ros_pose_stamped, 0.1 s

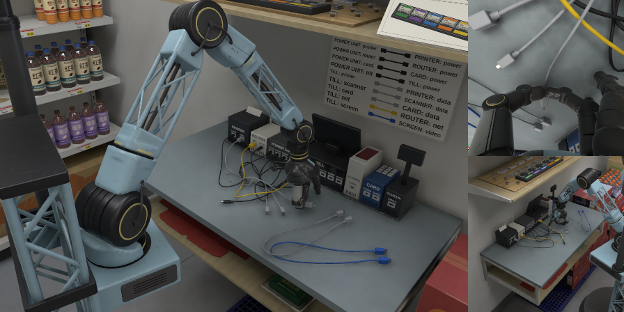R 704 32 18, 12 -12 -99, 82 58 3, 0, tips 0 -13 159, 30 97 175, 0 7 162, -30 94 177. Base. Camera -126 -818 851, 47 73 -49, 85 -53 2
pose: {position: {x: 0.7037, y: 0.0322, z: 0.0182}, orientation: {x: 0.460, y: 0.884, z: -0.028, w: 0.080}}
gripper: {position: 0.0000}
thumb: {thumb_x: 0.0000, thumb_y: -0.0131, thumb_z: 0.1591}
index: {index_x: 0.0303, index_y: 0.0973, index_z: 0.1745}
middle: {middle_x: 0.0000, middle_y: 0.0075, middle_z: 0.1616}
ring: {ring_x: -0.0303, ring_y: 0.0941, ring_z: 0.1768}
base: {forward: 0.0000, left: 0.0000, turn_left: 0.000}

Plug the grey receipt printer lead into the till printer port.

pose: {position: {x: 0.7040, y: 0.0319, z: 0.0097}, orientation: {x: 0.461, y: 0.883, z: -0.040, w: 0.077}}
thumb: {thumb_x: 0.0000, thumb_y: -0.0009, thumb_z: 0.1515}
index: {index_x: 0.0303, index_y: 0.0949, index_z: 0.1758}
middle: {middle_x: 0.0000, middle_y: -0.0126, middle_z: 0.1485}
ring: {ring_x: -0.0303, ring_y: 0.0936, ring_z: 0.1768}
base: {forward: -0.0001, left: 0.0000, turn_left: 0.000}
